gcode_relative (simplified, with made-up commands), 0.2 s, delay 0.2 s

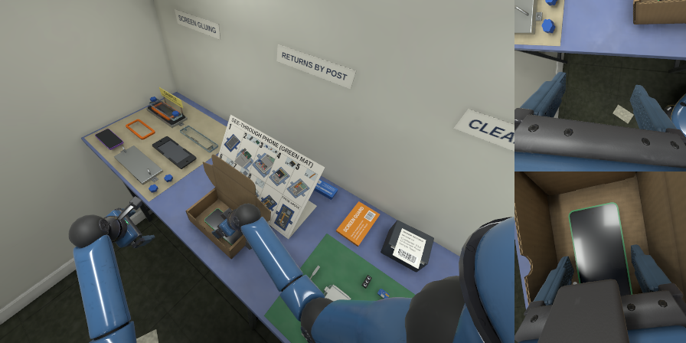R 576 -30 19, 44 29 -85, 55 -84 0, 86. L 580 235 129, 50 -18 -85, -80 -47 -37, 94. Base. Camera 106 -21 829, 64 -18 -75, -27 -96 0

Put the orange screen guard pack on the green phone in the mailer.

T1 G91 G1 X-2.1 Y2.5 Z37.0
